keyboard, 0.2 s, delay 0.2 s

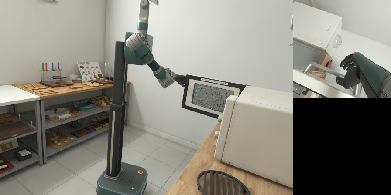R 376 278 1522, 46 37 -81, 87 0 49, 34, tips 15 23 124, 21 72 125, 4 71 125, -13 71 122, -27 74 109. Base. Camera 1368, 3 26 97, 100 -10 0

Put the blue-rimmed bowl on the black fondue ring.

> a1 f1 s1 thumb 0 -1 0 ring 0 2 0 little -1 1 0
